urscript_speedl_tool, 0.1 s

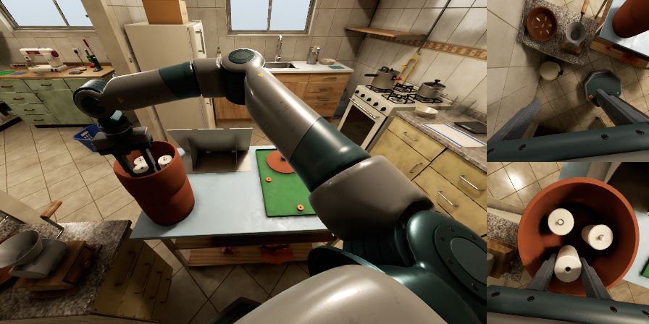R -332 411 374, 1 100 0, 97 0 26, 52. L -572 188 -62, 0 100 0, 86 0 51, 128. Base. Head -31 43. Camera 688, 0 68 73, 100 0 0

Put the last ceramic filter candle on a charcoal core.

speedl(in_tool([0.001, -0.006, 0.040, 0.00, 0.00, 0.00]), a=5) # right
rq_move(172) # right
speedl(in_tool([0.000, 0.000, 0.000, 0.00, 0.00, 0.00]), a=5) # left
rq_move(0) # left
set_base([0.000, 0.000, 0.00])
set_head([0.00, 0.00])
